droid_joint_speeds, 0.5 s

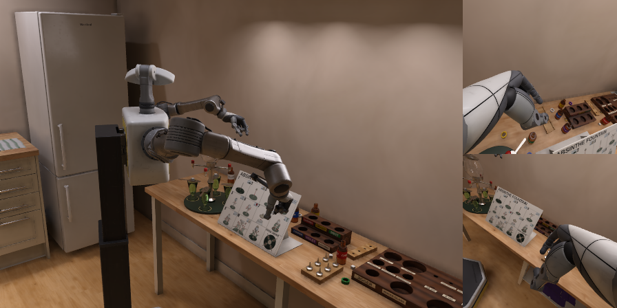R joints 53 114 -70 118 141 -42 -36, 432 -469 1132, -18 24 -95, 82 57 -1, 20, tips 16 26 122, 17 76 124, 7 47 80, -11 43 71. L joints 29 80 -14 113 -101 52 -106, 591 279 1242, 21 -68 -70, -94 -33 5, 13, tips 15 -30 134, 16 -71 136, 7 -47 80, -11 -43 71. Torso joints 855. Base. Camera -142 -1677 1782, 31 90 -30, 95 -31 3

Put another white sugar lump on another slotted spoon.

[0.00, 0.00, 0.00, 0.00, 0.00, 0.00, 0.00, 0.81, 0.000, 0.000, 0.000, 0.000, 0.000, 0.000, 0.000, 0.000, 0.000, 0.000, 0.000, 0.000, -0.01, 0.00, 0.00, 0.00, 0.00, 0.00, 0.00, 0.88, 0.000, 0.000, 0.000, 0.000, 0.000, 0.000, 0.000, 0.000, 0.000, 0.000, 0.000, 0.000, 0.000, 0.049, -0.298, 0.083]
